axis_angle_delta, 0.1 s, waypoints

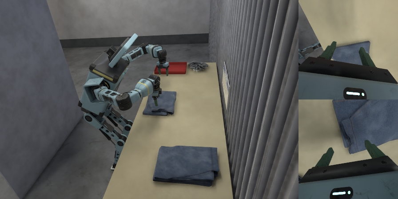R 508 -139 154, 0 17 -99, -2 99 17, 98. L 494 285 175, 1 -1 -100, 93 -37 1, 72. Base. Camera 855 -1594 1127, -23 81 -54, 97 21 -10

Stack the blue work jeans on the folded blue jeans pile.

right position: 0.0 0.1 -0.5; gripper: 9.7
left position: -0.2 -1.1 -0.7; rotation: -0.11 -0.06 -0.99 9.1
base: 0.0 0.0 0.0
